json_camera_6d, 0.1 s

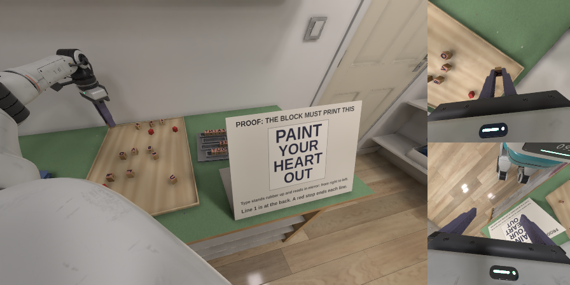R 273 23 105, 0 74 68, -83 -38 41, 128. L -472 -89 666, 0 73 68, -83 -38 40, 19. Base. Head 34 43. Camera 465, 0 -74 -68
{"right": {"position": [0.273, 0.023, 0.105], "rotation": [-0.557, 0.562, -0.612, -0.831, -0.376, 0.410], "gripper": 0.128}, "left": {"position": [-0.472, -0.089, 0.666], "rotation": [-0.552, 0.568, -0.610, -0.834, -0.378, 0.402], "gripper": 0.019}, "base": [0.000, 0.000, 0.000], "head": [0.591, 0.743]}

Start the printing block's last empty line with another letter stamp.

{"right": {"position": [0.273, 0.023, 0.105], "rotation": [-0.557, 0.562, -0.612, -0.831, -0.377, 0.410], "gripper": 0.128}, "left": {"position": [-0.436, -0.094, 0.658], "rotation": [-0.761, 0.444, -0.473, -0.648, -0.519, 0.557], "gripper": 0.000}, "base": [0.000, 0.000, 0.000], "head": [0.588, 0.742]}
